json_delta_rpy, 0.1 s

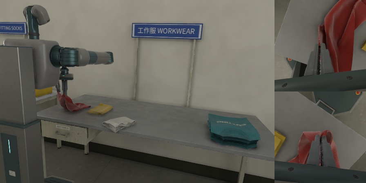R 332 -1 996, -1 0 -100, -40 92 0, 4. L 436 143 985, 4 -13 -99, 58 -81 13, 4. Base. Camera -934 -965 1375, 94 26 -22, 28 -96 5

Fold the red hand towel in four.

{"right": {"position": {"x": 0.6, "y": -2.8, "z": 10.6}, "rotation": {"roll": -0.2, "pitch": 0.4, "yaw": -3.5}, "grip": 0.00}, "left": {"position": {"x": -1.9, "y": 3.1, "z": 11.3}, "rotation": {"roll": 0.5, "pitch": 0.5, "yaw": 1.7}, "grip": 0.00}}
